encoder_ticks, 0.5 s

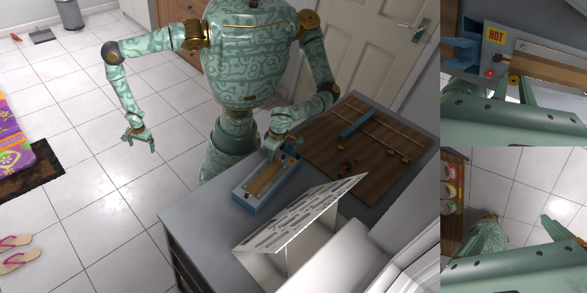R joints -24 86 -49 98 42 -17 88, 103 -523 682, 0 0 -100, -56 -83 0, 110. L joints 64 9 -72 86 98 -121 148, 456 3 879, 1 0 -100, 61 -79 1, 23. Torso joints 344. Base. Camera 1175 -427 1798, -65 19 -73, 24 97 3
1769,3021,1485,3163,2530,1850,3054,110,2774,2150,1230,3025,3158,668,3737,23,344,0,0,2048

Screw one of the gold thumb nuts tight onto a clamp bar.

1770,3020,1485,3162,2531,1850,3054,110,2749,2140,1264,3021,3150,632,3076,0,345,0,0,2048
